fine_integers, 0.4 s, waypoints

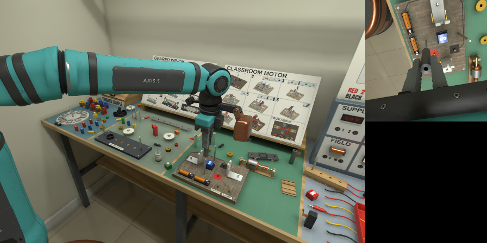R 437 -441 164, 0 0 -100, 96 -29 0, 17. Camera -124 -495 558, 85 21 -49, 25 -97 1
43687,-44121,16368,-25167,-18718,13,1683

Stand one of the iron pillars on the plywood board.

43659,-44094,15025,-25186,-18729,7,31
